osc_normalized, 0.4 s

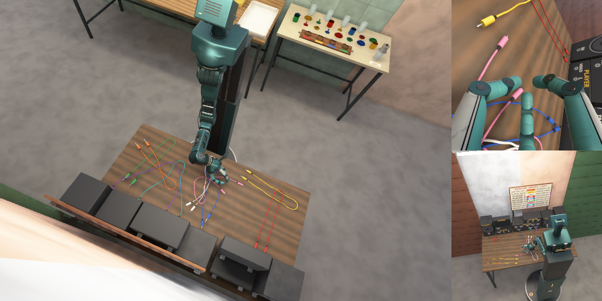R 324 234 79, 24 79 -56, 91 2 42, 21, tips 0 -18 152, 16 9 152, -16 9 152. Base. Camera 831 304 1374, -47 -10 -88, -39 91 11

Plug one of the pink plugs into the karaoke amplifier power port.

[-0.171, 0.152, -0.102, -0.003, 0.007, 0.329, 0.71, 0.000, 0.000, 0.000, 0.000, 0.000, 0.000, 0.000, 0.000, 0.000, 0.000, 0.000, 0.000]
